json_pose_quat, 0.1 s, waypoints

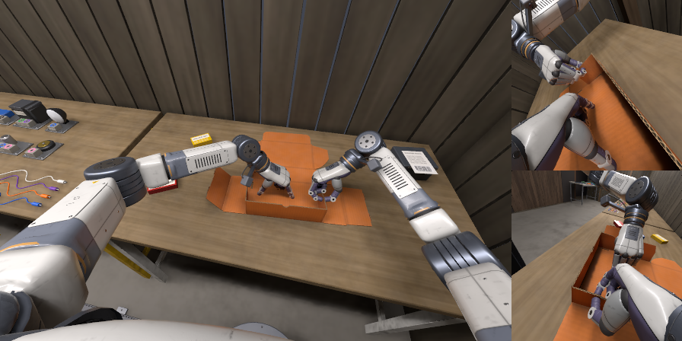R 514 -132 46, -44 0 -90, 0 100 0, 0, tips 18 35 106, 20 50 106, 6 45 63, -10 43 56, -22 42 51. L 543 12 13, 2 -1 -100, -4 100 -1, 71, tips 15 13 123, 15 -104 124, 6 -43 74, -10 -40 66, -22 -39 59. Base. Camera 123 14 592, 66 11 -74, 17 -99 0
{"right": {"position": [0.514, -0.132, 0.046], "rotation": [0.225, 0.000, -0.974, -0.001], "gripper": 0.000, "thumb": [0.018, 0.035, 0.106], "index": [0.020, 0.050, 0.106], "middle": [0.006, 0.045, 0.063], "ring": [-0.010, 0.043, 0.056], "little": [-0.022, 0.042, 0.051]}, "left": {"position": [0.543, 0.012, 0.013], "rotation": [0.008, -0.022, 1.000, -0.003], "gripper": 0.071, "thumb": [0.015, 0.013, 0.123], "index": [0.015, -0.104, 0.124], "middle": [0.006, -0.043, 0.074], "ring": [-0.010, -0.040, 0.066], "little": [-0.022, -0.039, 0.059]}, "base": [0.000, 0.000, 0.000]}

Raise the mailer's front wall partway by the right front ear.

{"right": {"position": [0.520, -0.132, 0.048], "rotation": [0.225, 0.000, -0.974, -0.002], "gripper": 0.001, "thumb": [0.018, 0.036, 0.106], "index": [0.020, 0.049, 0.106], "ring": [-0.010, 0.042, 0.056]}, "left": {"position": [0.541, 0.014, -0.002], "rotation": [0.003, -0.019, 1.000, -0.001], "gripper": 0.057, "thumb": [0.017, -0.003, 0.127], "index": [0.017, -0.091, 0.128], "middle": [0.006, -0.044, 0.074], "little": [-0.021, -0.039, 0.059]}}
